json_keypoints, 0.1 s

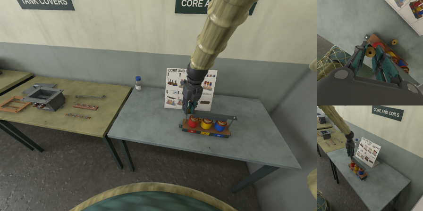R 638 -58 165, 0 0 -100, 37 -93 0, 23. Base. Camera 132 15 643, 72 13 -68, 18 -98 0
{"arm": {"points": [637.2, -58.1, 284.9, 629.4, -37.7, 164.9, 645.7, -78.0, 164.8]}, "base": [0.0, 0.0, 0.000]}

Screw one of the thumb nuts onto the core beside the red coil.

{"arm": {"points": [637.1, -57.1, 283.7, 618.3, -30.2, 163.5, 655.1, -85.8, 163.8]}, "base": [0.1, 0.0, 0.000]}
